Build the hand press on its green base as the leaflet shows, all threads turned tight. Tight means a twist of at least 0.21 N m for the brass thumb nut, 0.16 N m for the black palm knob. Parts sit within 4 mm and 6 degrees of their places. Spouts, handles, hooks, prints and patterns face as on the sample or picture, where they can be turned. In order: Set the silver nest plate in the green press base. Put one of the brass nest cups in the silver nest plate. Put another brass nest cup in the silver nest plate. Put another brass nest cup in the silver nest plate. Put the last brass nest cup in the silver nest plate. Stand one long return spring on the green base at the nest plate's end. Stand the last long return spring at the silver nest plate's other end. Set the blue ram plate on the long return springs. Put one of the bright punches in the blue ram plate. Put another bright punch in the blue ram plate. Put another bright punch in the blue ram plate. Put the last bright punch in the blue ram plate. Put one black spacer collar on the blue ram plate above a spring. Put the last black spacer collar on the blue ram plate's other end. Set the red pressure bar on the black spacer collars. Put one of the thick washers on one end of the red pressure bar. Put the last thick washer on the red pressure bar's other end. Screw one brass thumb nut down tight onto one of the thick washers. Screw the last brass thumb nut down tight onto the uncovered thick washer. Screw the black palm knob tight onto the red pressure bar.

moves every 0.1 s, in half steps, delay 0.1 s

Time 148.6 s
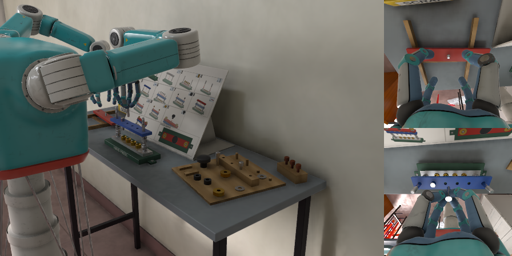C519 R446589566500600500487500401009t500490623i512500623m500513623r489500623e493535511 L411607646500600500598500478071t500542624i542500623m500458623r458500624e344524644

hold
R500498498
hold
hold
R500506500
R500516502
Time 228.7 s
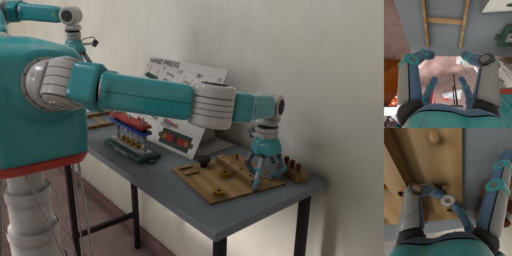C519 R552627507500600500590500457025t500480611i596500609m500519611r404500609e511557450 L390573631500600500599500487067t500540623i540500623m500460623r459500623e317516635

R499508496m500495500
Rt500504500
Rt500500499i499500500m500498499
Rt500502498i498500501m500495497r503500503
Ri497500503r505500504
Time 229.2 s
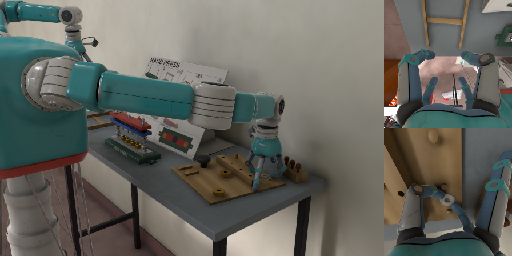C519 R552628507500600500590500457022t500482610i594500611m500517610r404500609e511557450 L390573631500600500599500487067t500540623i540500623m500460623r459500623e317516635

Ri497500502r505500504
Ri498500501m500496499r505500504
hold
Ri495500503r505500504
R497502496
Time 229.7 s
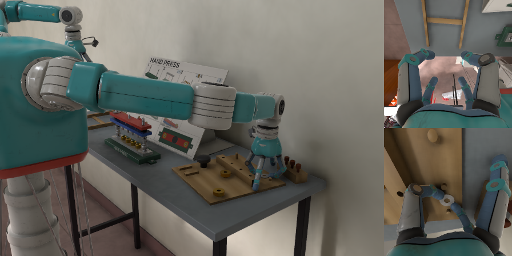C519 R552628507500600500590500457021t500482610i588500615m500517610r406500610e511557450 L390573631500600500599500487067t500540623i540500623m500460623r459500623e317516635

R497498496
R498492498i497500502r505500504
R500488498
R500484500t500503499i498500502m500496498r505500504
R498482500t500504499i497500502m500495498r506500504
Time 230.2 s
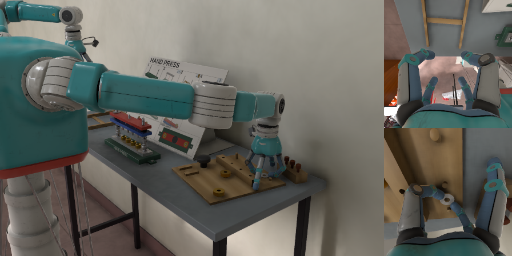C519 R552626507500600500590500457020t500482610i585500617m500516610r410500614e511556450 L390573631500600500599500487067t500540623i540500623m500460623r459500623e317516635

R498482500t500504498i495500503m500494497r506500504
R500484498t500505498m500493497r506500504
R500488498i496500502m500492496r506500503
Ri496500502r505500503
Ri496500502r504500502
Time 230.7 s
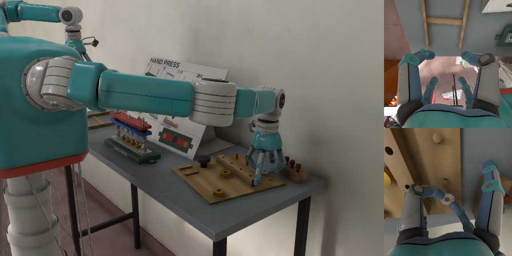C519 R552623507500600500590500457020t500483611i578500621m500516611r420500620e511554449 L390573631500600500599500487067t500540623i540500623m500460623r459500623e317516635

Rt500505497r504500502
hold
hold
R498490500i499500500r502500501
R494480501500502500500
R481468506500508500500
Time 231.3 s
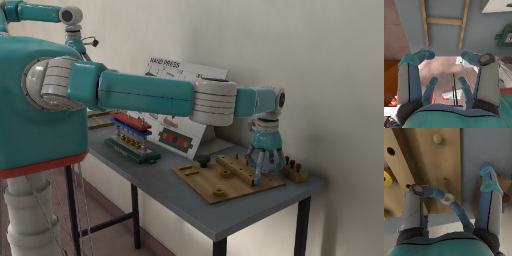C519 R551621507500600500590500455020t500483611i575500622m500516611r424500622e511554449 L390573631500600500599500487067t500540623i540500623m500460623r459500623e317516635

R464460513500514500500
R443458523500522500500
R426460528500528500500
R415462534500532500500
R411462535500536500500
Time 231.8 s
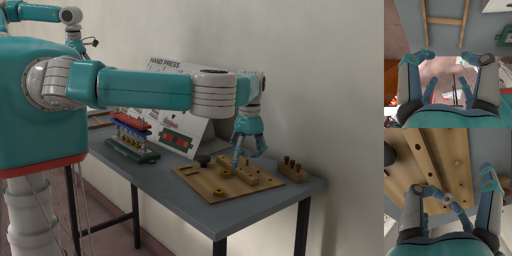C519 R535611514500600500578500438020t500483611i576500622m500516611r424500622e511548446 L390573631500600500599500487067t500540623i540500623m500460623r459500623e317516635

R411464535500536502500
R411466535500536502500
R411466535500536500500e503484528
R411464535500536500500
R411464535500536502500
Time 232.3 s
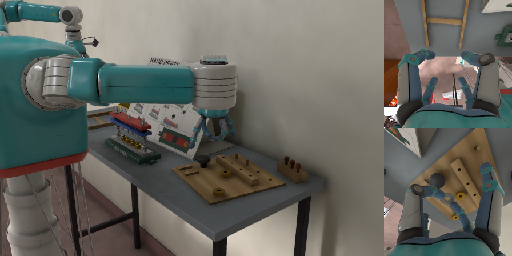C519 R511602524501600500553500415020t500483611i576500622m500516611r424500622e512545452 L390573631500600500599500487067t500540623i540500623m500460623r459500623e317516635

R411466535500536502500
R411466537500536500500
R411464535500536500500
R409464535500536502500
R411466535500536502500
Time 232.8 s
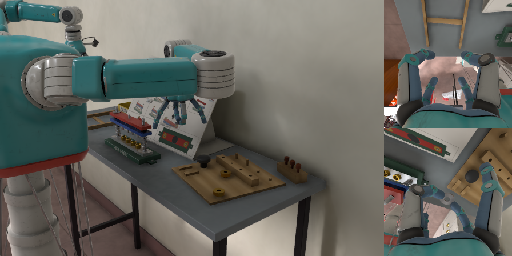C519 R484592536500600500518500402020t500483611i576500622m500516611r424500622e512542467 L390573631500600500599500487067t500540623i540500623m500460623r459500623e317516635

R411466535500536500500
R413468535498536500500
R422476531500532500500
R437486524500526502500
R458498516500516502500
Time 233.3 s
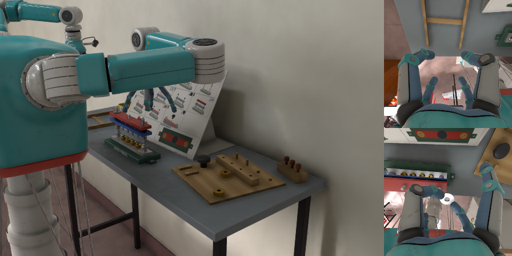C519 R465586544500600500491500400020t500483611i576500622m500516611r424500622e507538486 L390573631500600500599500487067t500540623i540500623m500460623r459500623e317516635

R477506508500508500500e494494520
R490506502500504500500e497494505
hold
hold
hold
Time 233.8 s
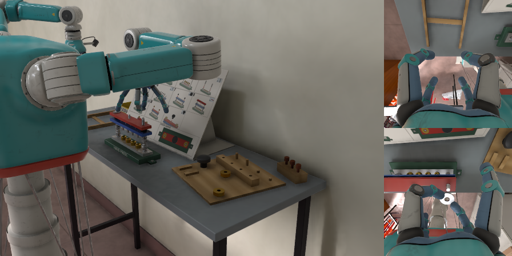C519 R462587545500600500487500401020t500483611i576500622m500516611r424500622e506538488 L390573631500600500599500487067t500540623i540500623m500460623r459500623e317516635

hold
R500496500
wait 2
R500506500
R502516500
R502522498
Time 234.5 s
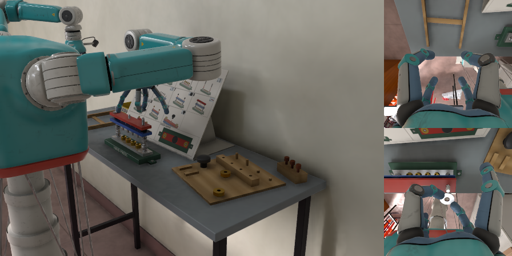C519 R462590545500600500487500401020t500483611i576500622m500516611r424500622e507539488 L390573631500600500599500487067t500540623i540500623m500460623r459500623e317516635

R502522498
R502518500
R500512500
R498512498
R500512498
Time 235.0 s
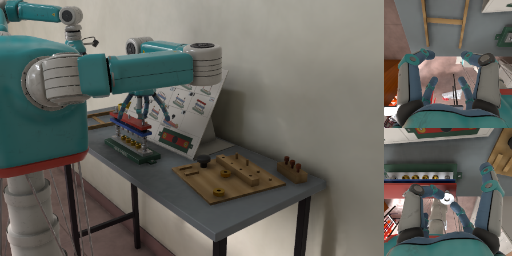C519 R463594545500600500487500401020t500483611i576500622m500516611r424500622e507542488 L390573631500600500599500487067t500540623i540500623m500460623r459500623e317516635

R500514500
R500516500
R500516500
R500510500
R500506500
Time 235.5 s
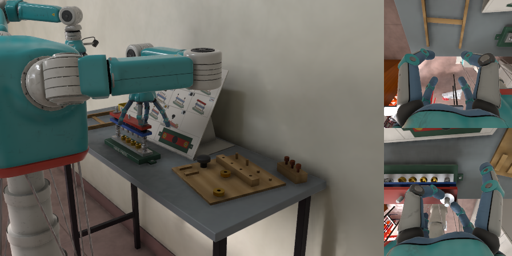C519 R463599545500600500487500401020t500483611i576500622m500516611r424500622e507544488 L390573631500600500599500487067t500540623i540500623m500460623r459500623e317516635

hold
hold
R498498502
R498498500
R498498498
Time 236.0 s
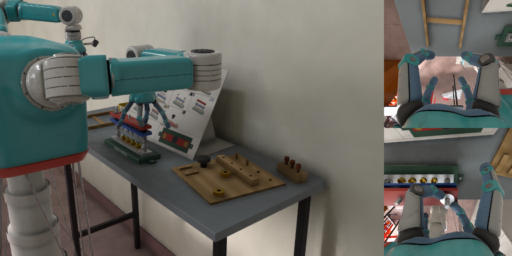C519 R463599545500600500487500401020t500483611i576500622m500516611r424500622e507545488 L390573631500600500599500487067t500540623i540500623m500460623r459500623e317516635

R497498496
R499498496
hold
R502498500
hold
